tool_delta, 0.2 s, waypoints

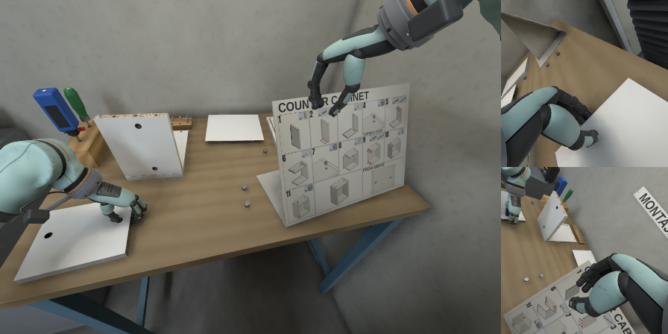R 128 135 298, 0 100 0, -62 0 78, 18, tips 12 24 105, 18 55 105, 4 55 106. L -277 425 260, -13 99 -4, -95 -14 -29, 20, tips 13 -23 105, 17 -55 106, 3 -56 105. Base. Head -14 32. Camera 440, 3 68 73, 100 -5 0

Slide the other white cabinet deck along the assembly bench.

R500500500500500500499t500501500i500500500m500500500 L500500500500500500494t500494500i500506500m500506500 B500500500
